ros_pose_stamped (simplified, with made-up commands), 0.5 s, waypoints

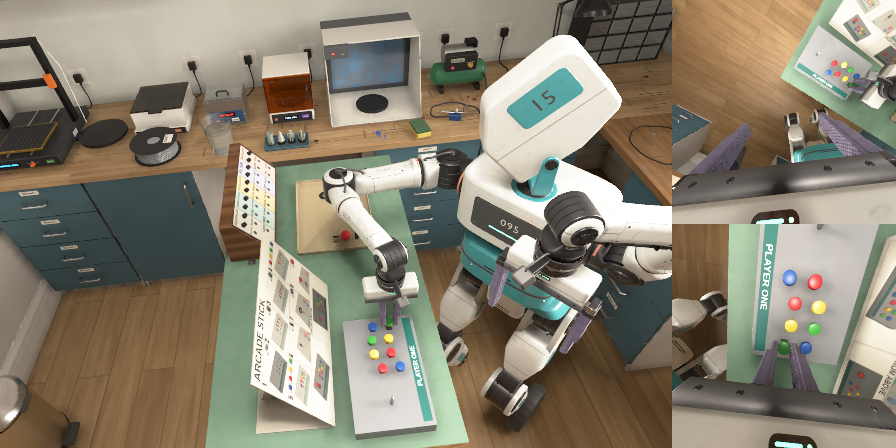R 417 -137 902, 1 0 -100, 78 -63 0, 22. L 404 176 1224, 0 0 -100, 0 -100 0, 128. Base. Camera 924 288 1951, -45 -53 -72, -71 70 -7
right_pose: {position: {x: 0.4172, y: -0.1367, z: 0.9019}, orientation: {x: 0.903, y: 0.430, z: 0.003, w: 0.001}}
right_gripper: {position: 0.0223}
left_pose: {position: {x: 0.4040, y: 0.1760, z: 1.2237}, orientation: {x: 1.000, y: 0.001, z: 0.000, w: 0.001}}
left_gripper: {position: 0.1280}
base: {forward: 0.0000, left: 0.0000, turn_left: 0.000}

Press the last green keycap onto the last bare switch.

right_pose: {position: {x: 0.4171, y: -0.1365, z: 0.8854}, orientation: {x: 0.903, y: 0.430, z: 0.003, w: 0.001}}
right_gripper: {position: 0.0000}
left_pose: {position: {x: 0.4041, y: 0.1760, z: 1.2237}, orientation: {x: 1.000, y: 0.001, z: 0.000, w: 0.001}}
base: {forward: -0.0001, left: 0.0000, turn_left: 0.000}
